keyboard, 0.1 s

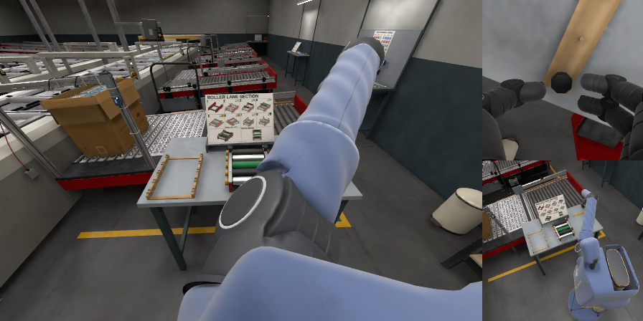R 505 596 997, 0 100 -1, -42 1 91, 39, tips 0 -31 159, 15 30 160, -15 30 160. Base. Head -74 37. Camera 653, 0 60 80, 100 0 0

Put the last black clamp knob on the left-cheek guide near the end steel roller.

-
